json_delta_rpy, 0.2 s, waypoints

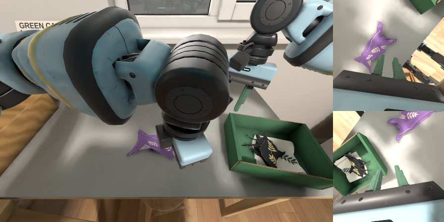R 510 -180 903, -13 8 -99, 51 86 0, 35. L 385 -28 867, 12 1 -99, -95 -29 -11, 24. Base. Head 0 46. Camera 242 0 1147, 70 0 -72, 0 -100 0

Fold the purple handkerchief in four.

{"right": {"position": {"x": -1.5, "y": 10.1, "z": -6.7}, "rotation": {"roll": 0.0, "pitch": 0.0, "yaw": 5.0}}, "left": {"position": {"x": -0.9, "y": -4.1, "z": -2.6}, "rotation": {"roll": -1.0, "pitch": -0.4, "yaw": 9.5}}, "base": {"forward": 0.1, "left": -0.1, "turn_left": 0.0}}
